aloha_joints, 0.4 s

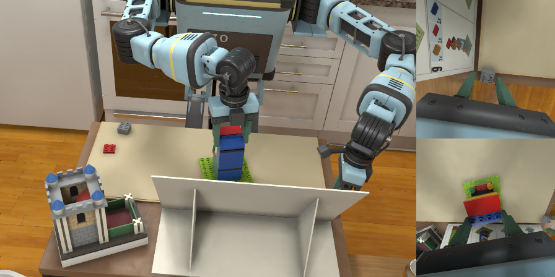R joints 120 4 -81 67 89 -97 -132, 562 16 147, 1 3 -100, -26 96 3, 63. L joints 120 39 -101 67 103 -74 -72, 638 288 51, 7 -17 -98, -99 13 -9, 44. Torso joints 404. Base. Camera 1503 -28 956, -76 -1 -65, -6 100 5
[2.089, 0.677, -1.764, 1.169, 1.793, -1.300, -1.257, 0.40, 2.089, 0.070, -1.422, 1.166, 1.562, -1.701, -2.307, 0.57, 0.404, 0.000, 0.000, 0.000]

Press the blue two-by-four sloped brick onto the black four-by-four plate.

[2.092, 0.674, -1.762, 1.162, 1.794, -1.303, -1.261, 0.40, 2.075, 0.072, -1.422, 1.166, 1.561, -1.697, -2.309, 0.48, 0.402, 0.000, 0.000, 0.000]
